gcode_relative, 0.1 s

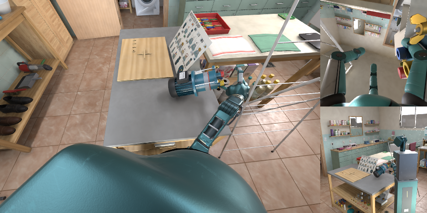R 711 -7 183, 90 43 10, -43 83 36, 81, tips 0 -33 153, 69 40 150, -29 17 153. Base. Head 34 57. Camera 91 38 628, 44 31 -84, 56 -83 0

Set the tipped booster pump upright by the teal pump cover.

G91 G1 X-2.8 Y5.3 Z7.9 A-1.4 B-0.8 C0.1 S66.1
M100 (index) -2.3 -1.1 1.0
